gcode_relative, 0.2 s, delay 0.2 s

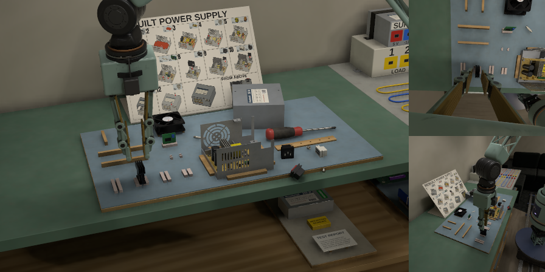R 687 375 108, 4 -4 -100, -54 -84 1, 29. Base. Camera -385 1157 816, 65 -61 -46, -69 -72 -3

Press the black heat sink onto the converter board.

G91 G1 X-0.4 Y-0.4 Z-0.8 A0.2 B0.3 C0.4 S28.9
